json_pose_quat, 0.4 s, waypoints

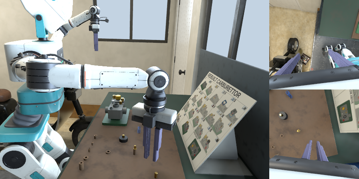R 474 -545 64, 0 1 -100, 77 -64 -1, 20. L 336 414 318, 0 0 -100, 0 -100 0, 128. Base. Camera 293 -1062 455, 21 93 -29, 98 -22 2
{"right": {"position": [0.474, -0.545, 0.064], "rotation": [0.005, -0.906, -0.422, -0.001], "gripper": 0.020}, "left": {"position": [0.336, 0.414, 0.318], "rotation": [0.001, 1.000, 0.000, 0.000], "gripper": 0.128}, "base": [0.000, 0.000, 0.000]}

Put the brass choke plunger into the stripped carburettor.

{"right": {"position": [0.480, -0.589, 0.052], "rotation": [0.000, -0.896, -0.444, -0.002]}, "left": {"position": [0.337, 0.413, 0.318]}}
